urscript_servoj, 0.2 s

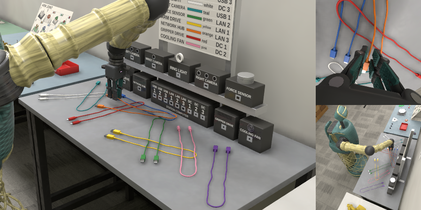R joints 111 15 53 97 -67 -53 -30, 725 73 59, -1 9 -100, -99 -15 0, 15. Torso joints 644. Camera -379 -1265 751, 66 64 -39, 70 -71 1
servoj([1.9366, 0.2574, 0.9217, 1.6951, -1.1762, -0.9265, -0.5274])
rq_move(221)
set_torso([0.644])

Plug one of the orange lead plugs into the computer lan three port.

servoj([1.9879, 0.3001, 0.8824, 1.7327, -1.1655, -0.9069, -0.3023])
rq_move(254)
